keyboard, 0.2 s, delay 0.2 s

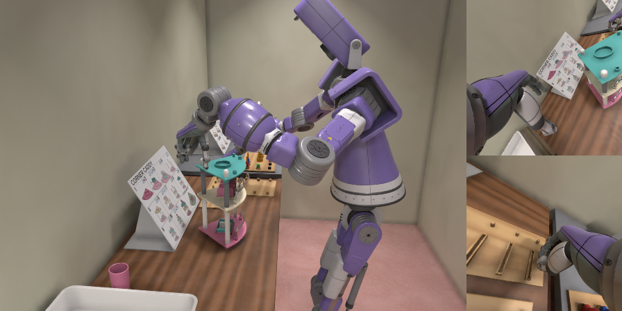R -29 746 1935, 0 100 0, -92 1 39, 9, tips 15 37 124, 24 61 125, 6 61 125, -10 40 62. L -118 394 1119, 0 100 0, 74 0 -67, 76, tips 15 -1 124, 24 -92 125, 7 -92 125, -10 -41 66. Base. Camera 1566, 0 32 95, 100 1 0

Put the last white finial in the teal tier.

R> d2 r33 s27 q3 x9 ring 0 1 -2
